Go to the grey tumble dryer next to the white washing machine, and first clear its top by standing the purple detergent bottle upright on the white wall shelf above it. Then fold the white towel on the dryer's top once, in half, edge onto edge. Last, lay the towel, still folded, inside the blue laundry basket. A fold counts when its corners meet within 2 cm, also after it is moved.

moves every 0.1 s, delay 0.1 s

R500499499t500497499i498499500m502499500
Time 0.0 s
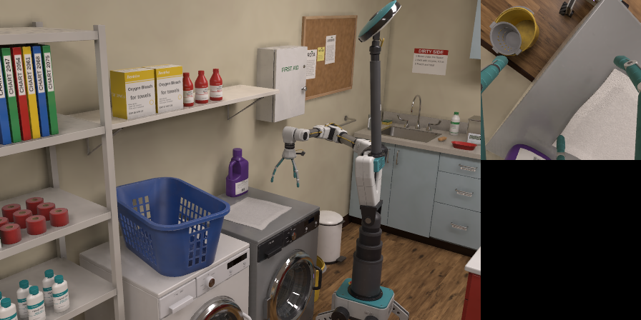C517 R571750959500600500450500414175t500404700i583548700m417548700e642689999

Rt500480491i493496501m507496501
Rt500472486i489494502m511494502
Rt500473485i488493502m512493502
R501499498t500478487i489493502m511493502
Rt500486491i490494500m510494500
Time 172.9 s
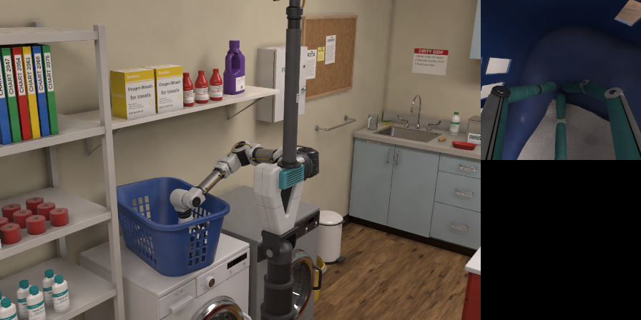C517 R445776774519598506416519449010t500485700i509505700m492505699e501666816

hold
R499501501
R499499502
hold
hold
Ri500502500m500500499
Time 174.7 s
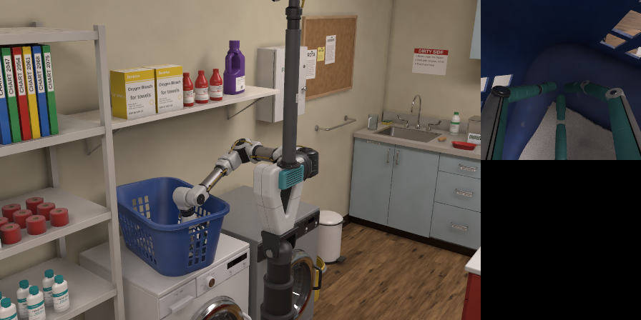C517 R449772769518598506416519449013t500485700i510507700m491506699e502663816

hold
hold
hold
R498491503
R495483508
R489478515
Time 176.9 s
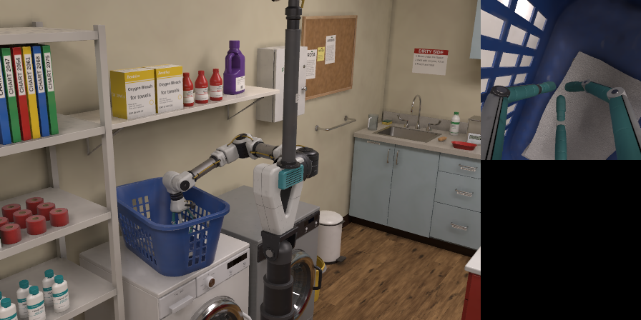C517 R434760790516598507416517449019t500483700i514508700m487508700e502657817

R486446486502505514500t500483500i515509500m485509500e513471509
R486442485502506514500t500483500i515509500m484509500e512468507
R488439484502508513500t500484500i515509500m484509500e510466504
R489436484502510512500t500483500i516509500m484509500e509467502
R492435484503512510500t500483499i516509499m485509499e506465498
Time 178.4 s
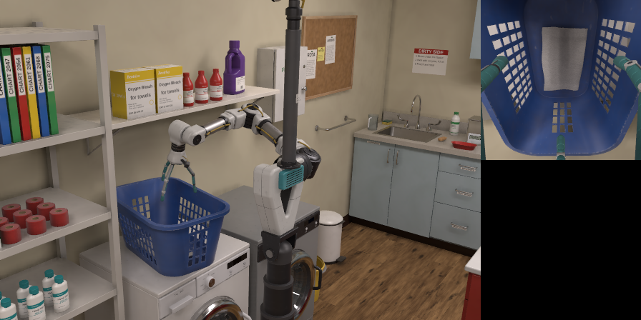C517 R423696776486597519402488487175t500404699i583548700m417548700e509621815

hold
hold
hold
R501499498
hold
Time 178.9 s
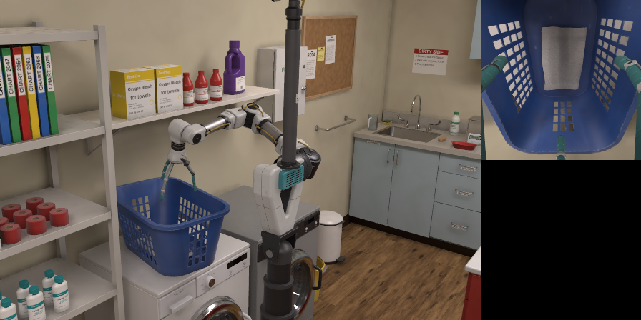C517 R423696776486597519401488488175t500403699i584549700m416548700e509621814

hold
hold
hold
hold
hold
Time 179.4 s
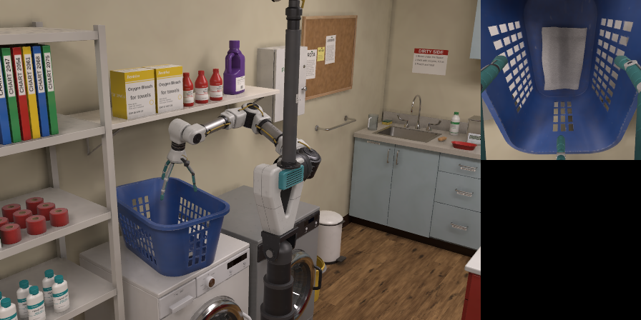C517 R423696776486597519401488488175t500403699i584549700m416548700e509621815

done
